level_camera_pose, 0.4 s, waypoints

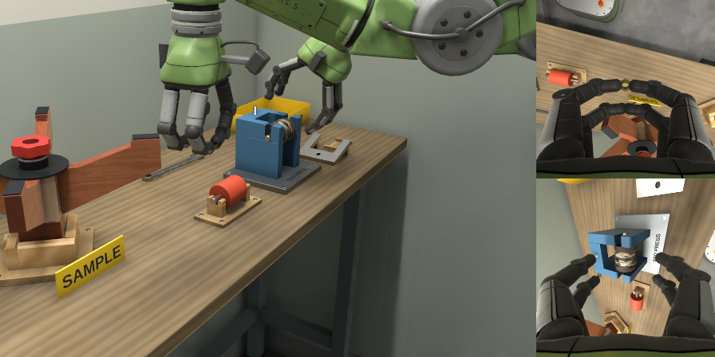R 59 303 1044, -43 87 25, 75 50 -44, 82, tips 18 -49 147, 18 49 147, -18 50 147, -18 -49 147. L -82 265 703, 0 100 0, -34 0 -94, 8, tips 18 11 131, 18 -13 130, -18 -6 130, -18 6 129. Base. Camera 447, 1 39 92, 100 -3 0
R515576511457587525575550456082t500500500i500500500m500500500r500500500 L480566426500600500466500406008t500500500i500500500m500500500r500500500 B500500500

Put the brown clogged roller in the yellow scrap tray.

R512582513457587525575550456063t500509500i500489500m500489500r500512500 L480566426500600500466500406000t500494497i500509496m500506497r500494497
